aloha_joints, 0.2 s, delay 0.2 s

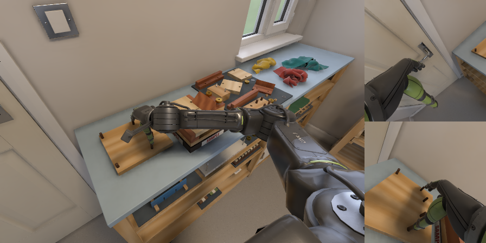R joints 65 40 -73 114 26 -71 64, 541 -98 72, 28 5 -96, 94 18 29, 96, tips 13 -13 122, 24 106 124, 7 106 125, -10 40 66, -21 39 59. L joints 109 64 -72 102 83 -93 36, 479 329 318, 0 0 -100, -100 0 0, 96, tips 15 12 123, 21 -106 124, 4 -106 125, -13 -107 122, -28 -104 102. Torso joints 340. Base. Camera 94 -36 513, 65 -33 -69, -45 -89 0
[1.897, 1.125, -1.250, 1.776, 1.442, -1.628, 0.625, 1.00, 0.015, 0.012, 0.123, 0.021, -0.106, 0.124, 0.004, -0.106, 0.125, -0.013, -0.107, 0.122, -0.028, -0.104, 0.102, 1.137, 0.701, -1.278, 1.996, 0.447, -1.240, 1.124, 1.00, 0.013, -0.013, 0.122, 0.024, 0.106, 0.124, 0.007, 0.106, 0.125, -0.010, 0.040, 0.066, -0.021, 0.039, 0.059, 0.340, 0.000, 0.000, 0.000]

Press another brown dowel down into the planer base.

[1.896, 1.122, -1.251, 1.772, 1.441, -1.628, 0.623, 1.00, 0.015, 0.012, 0.123, 0.021, -0.106, 0.124, 0.004, -0.106, 0.125, -0.013, -0.107, 0.122, -0.028, -0.104, 0.102, 1.112, 0.699, -1.289, 1.984, 0.413, -1.220, 1.136, 1.00, 0.017, -0.012, 0.123, 0.024, 0.106, 0.124, 0.007, 0.107, 0.125, -0.010, 0.040, 0.066, -0.021, 0.039, 0.059, 0.339, 0.000, 0.000, 0.000]
